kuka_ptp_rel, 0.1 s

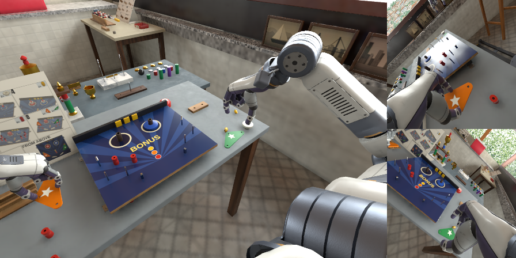R joints 146 110 -116 127 83 -87 15, 382 -440 1007, 0 0 -100, 100 10 0, 38, tips 15 11 125, 15 83 126, 6 43 74, -10 40 66, -22 39 60. L joints 64 25 -52 77 89 -84 -51, 590 71 878, 1 -1 -100, 4 100 -1, 27, tips 15 -17 124, 14 -73 125, 7 -45 63, -10 -42 56, -22 -42 51. Torso joints 615. Base. Head -39 40. Camera 115 -54 1335, 59 -49 -65, -64 -77 0

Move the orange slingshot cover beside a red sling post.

R: GRIP(37.6)
L: PTP_REL {A1 1.33, A2 -1.69, A3 -0.63, A4 -3.54, A5 1.55, A6 -4.10, A7 -7.07}
L: GRIP(11.6)
